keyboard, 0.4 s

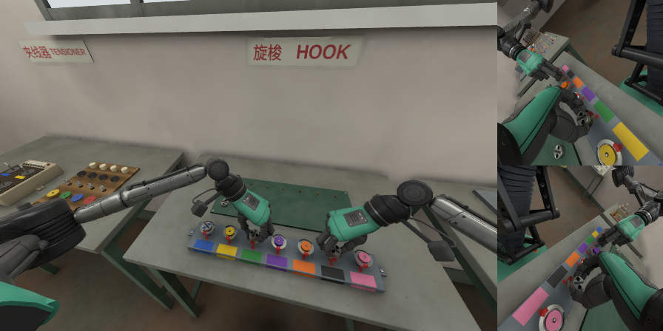R 218 456 217, 0 100 0, -100 0 -1, 23, tips 15 28 124, 24 65 125, 7 66 125, -10 42 56, -22 41 51. L 7 455 264, 0 100 1, -91 0 42, 23, tips 15 -27 125, 24 -65 126, 6 -66 125, -11 -43 56, -22 -42 51. Base. Camera 525, -1 62 78, 100 2 0

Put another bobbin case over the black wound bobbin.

R> f2 s1 z2 thumb -1 -13 3 index 1 7 2 middle 0 8 3 ring 0 -1 0 L> a1 f2 s1 z2 thumb -1 11 2 index 1 -6 1 middle 0 -6 1
